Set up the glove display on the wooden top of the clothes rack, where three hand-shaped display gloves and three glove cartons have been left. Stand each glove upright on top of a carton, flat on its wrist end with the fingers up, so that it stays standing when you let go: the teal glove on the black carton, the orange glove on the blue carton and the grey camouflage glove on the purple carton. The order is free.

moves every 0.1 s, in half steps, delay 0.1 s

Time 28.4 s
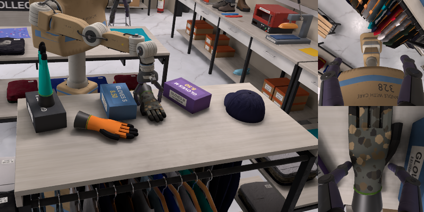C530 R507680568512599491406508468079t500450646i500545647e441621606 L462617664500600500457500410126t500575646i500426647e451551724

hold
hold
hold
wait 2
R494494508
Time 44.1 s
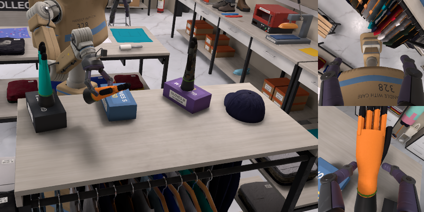C530 R463646521545561435433475430053t500462645i500532646e401659581 L462617664500600500457500410126t500575646i500426647e451551724

R510458553458504460500
R510464558462494461500
R512472558467484464500
R512480563471476464500e438456467
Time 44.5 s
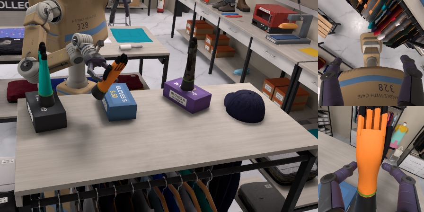C530 R465638530557525422425477438053t500462645i500532646e379657572 L462617664500600500457500410126t500575646i500426647e451551724

R513486570476468465500e435478486
R511492574482460466500e426482495
R510498571488454467500e428468491
R509504564495450468500e439458488
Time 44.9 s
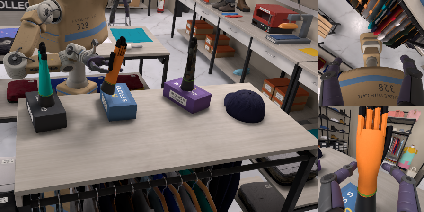C530 R469635545577495437437484424052t500463645i500532646e365651569 L462617664500600500457500410126t500575646i500426647e451551724

R509510555502450471500e456460490
R508516545505456478500e472472494
R505516530503470486500
R502512517502482492500
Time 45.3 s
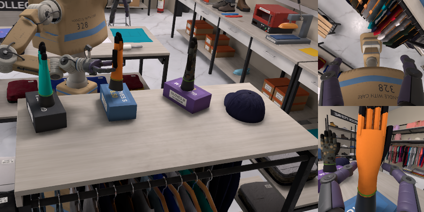C530 R471638556591479464463496407052t500463645i500532646e355644567 L462617664500600500457500410126t500575646i500426647e451551724

R500502509
hold
hold
hold
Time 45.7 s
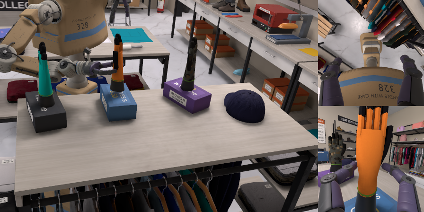C530 R471639557592477469468497405052t500463645i500532646e354644567 L462617664500600500457500410126t500575646i500426647e451551724

hold
R501496503
R504496502
R502496501
hold
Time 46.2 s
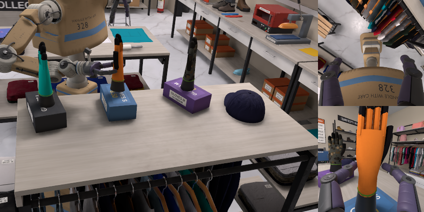C530 R472639557592477469468497405052t500463645i500532646e355644567 L462617664500600500457500410126t500575646i500426647e451551724

hold
R502506505
R503518506499500502500
R503518504
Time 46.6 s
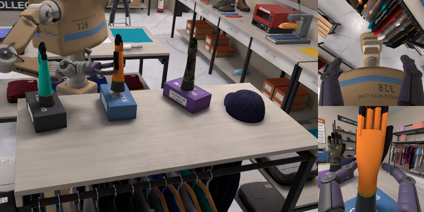C530 R472640557592477469468497405052t500463645i500532646e355645568 L462617664500600500457500410126t500575646i500426647e451551724

R500514504
R500512504
R500510504497500501500
hold
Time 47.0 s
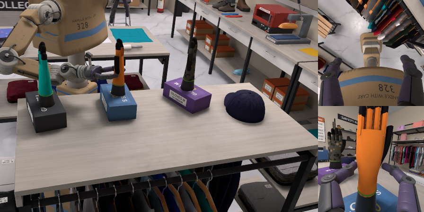C530 R473644557593478469468496405052t500463645i500532646e355647569 L462617664500600500457500410126t500575646i500426647e451551724

hold
R498500504t500515497i500479494
R498498504t500505500i500493499
Rt500499500i500501500
R498496504t500497500i500503500
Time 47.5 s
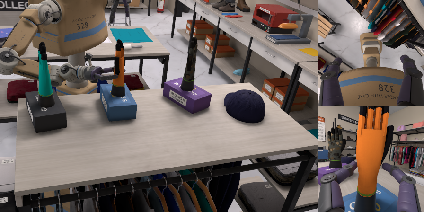C530 R473645557593478469468496405054t500462646i500533646e355647569 L462617664500600500457500410126t500575646i500426647e451551724

R497494505500500500500t500496500i500504500
R495494504t500484500i500518500
R494494506t500470499i500534499
R493496505t500472499i500537497
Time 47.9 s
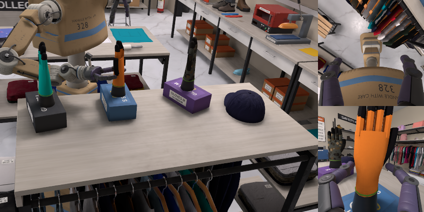C530 R472645557593478469468496405078t500450646i500545647e355647569 L462617664500600500457500410126t500575646i500426647e451551724

R485496508t500487499i500520498
R471496512t500499500i500503500
R451494519t500503501
R435494524i500496501
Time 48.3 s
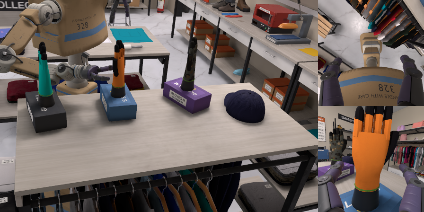C530 R468644558593478469468496405122t500431646i500570646e353645568 L462617664500600500457500410126t500575646i500426647e451551724

R424494528
R421494529
R430494526
R446494521
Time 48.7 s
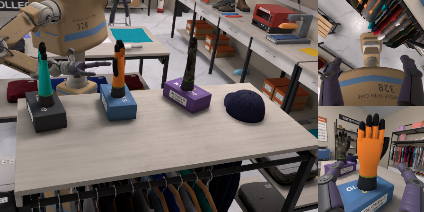C530 R452644564593479470468496405119t500432646i500567646e344635567 L462617664500600500457500410126t500575646i500426647e451551724

R468496513
hold
hold
hold
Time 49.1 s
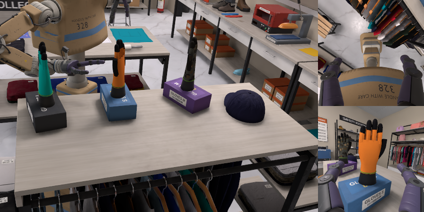C530 R447644565593478469468496405119t500432646i500567646e342630567 L462617664500600500457500410126t500575646i500426647e451551724

hold
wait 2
R497498505
hold
R499498506
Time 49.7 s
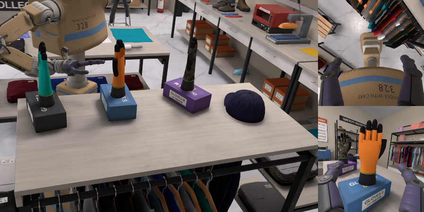C530 R447644565593478469468496405119t500432646i500567646e342631567 L462617664500600500457500410126t500575646i500426647e451551724

hold
hold
R498496504
hold
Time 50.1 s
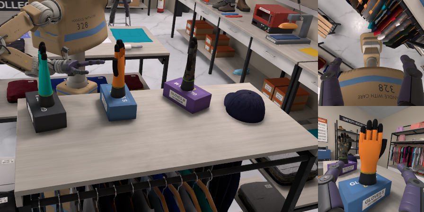C530 R447644566593478469468496405119t500432646i500567646e342631567 L462617664500600500457500410126t500575646i500426647e451551724

hold
hold
hold
hold
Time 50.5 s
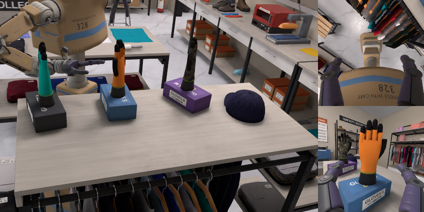C530 R447644566593478469468496405119t500432646i500567646e342631567 L462617664500600500457500410126t500575646i500426647e451551724

hold
hold
hold
hold
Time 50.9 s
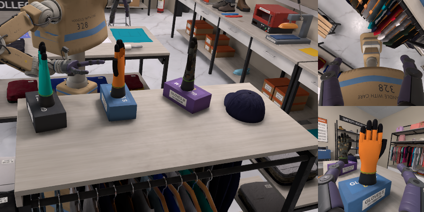C530 R447644566593478469468496405119t500432646i500567646e342631567 L462617664500600500457500410126t500575646i500426647e451551724

done
